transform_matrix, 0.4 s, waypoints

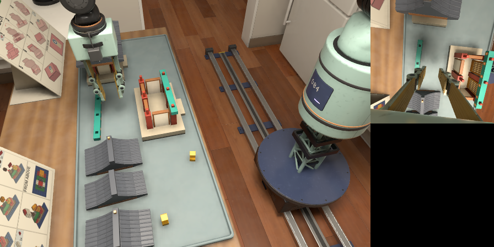R 906 -77 127, -2 0 -100, -100 4 2, 46. Camera 820 652 771, -15 -63 -76, -97 23 0
matrix: -0.042 -0.999 -0.024 0.906 -0.999 0.042 0.001 -0.077 0.000 0.024 -1.000 0.127; gripper: 0.046

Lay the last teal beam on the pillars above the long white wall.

matrix: -0.056 -0.998 0.003 0.975 -0.998 0.056 0.003 -0.084 -0.003 -0.002 -1.000 0.064
